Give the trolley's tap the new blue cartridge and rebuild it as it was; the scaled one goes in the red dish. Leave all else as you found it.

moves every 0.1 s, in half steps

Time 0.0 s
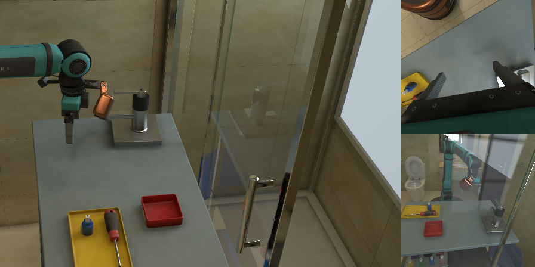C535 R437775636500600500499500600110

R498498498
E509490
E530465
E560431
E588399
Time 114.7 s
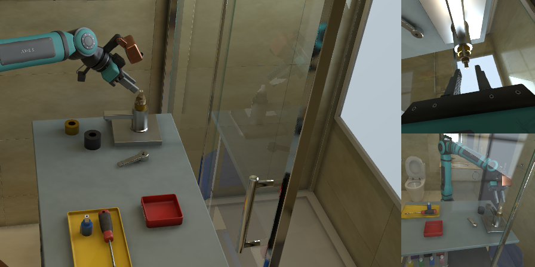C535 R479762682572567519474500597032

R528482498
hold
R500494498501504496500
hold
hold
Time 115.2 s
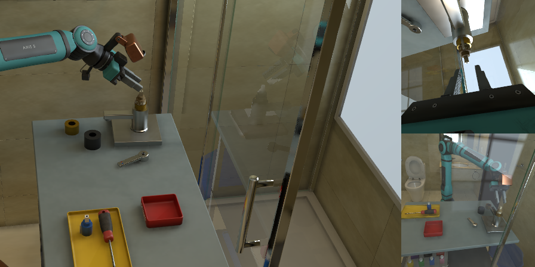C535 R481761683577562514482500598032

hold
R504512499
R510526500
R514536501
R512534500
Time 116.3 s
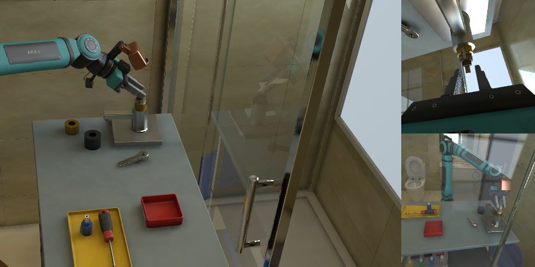C535 R484767683577562514482500598026

hold
hold
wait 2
R498486498
R498472498
R498454498
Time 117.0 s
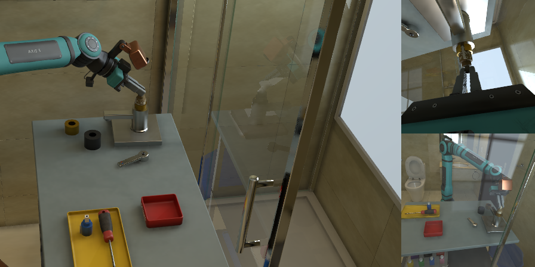C535 R484766683577563514482500598009

R496442497
R496452497
hold
hold
hold
hold
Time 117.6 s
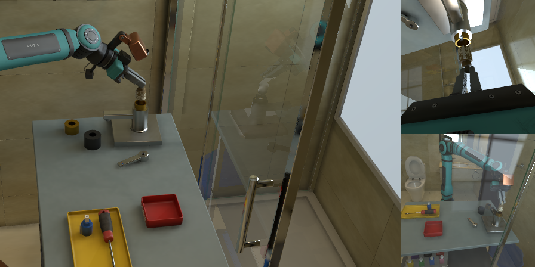C535 R484759683577562514482500598009

R503500472500502500500
R510502443500506500500
R520506402500510500500
R526510375500512500500
R531514357500514500500
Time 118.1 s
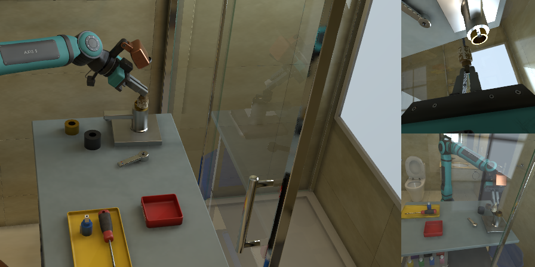C535 R487761670578562511486500599009

R531516351500516500500
R530520349500518500500
R531524348500518500500
R529528348498516500500
R531530349498516500500
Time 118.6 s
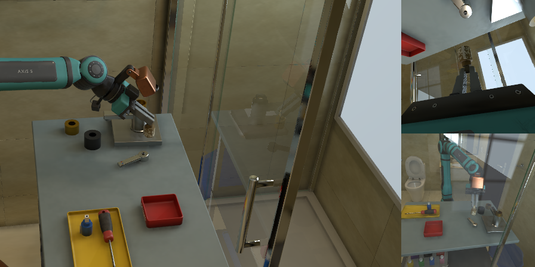C535 R494766640578562503497499600009

R530534351498516500500
R531536352500516500500
R530538352500516498500
R529540353500516498500
R528544356498516500500
